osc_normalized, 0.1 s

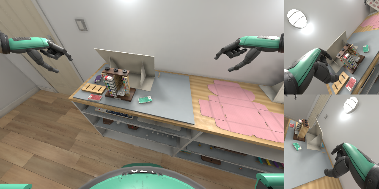R 471 -349 339, 27 23 -93, 72 59 35, 38, tips 15 10 124, 15 83 125, 7 44 74, -10 41 66, -22 39 60. L 468 338 335, 26 -22 -94, -72 61 -34, 39, tips 15 -10 124, 15 -84 125, 6 -44 74, -10 -40 66, -21 -39 59. Base. Head 0 45. Camera 100 0 543, 68 0 -74, 0 -100 0

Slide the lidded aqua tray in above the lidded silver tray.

[0.000, 0.000, 0.000, 0.000, 0.000, 0.000, 0.20, 0.000, 0.000, 0.000, 0.000, 0.000, 0.000, 0.000, 0.000, 0.000, 0.000, 0.000, 0.000, 0.000, 0.000, 0.000, 0.000, 0.000, 0.000, 0.000, 0.000, 0.000, 0.19, 0.000, 0.000, 0.000, 0.000, 0.000, 0.000, 0.000, 0.000, 0.000, 0.000, 0.000, 0.000, 0.000, 0.000, 0.000, 0.031, -0.002, 0.069, 0.000, 0.000]
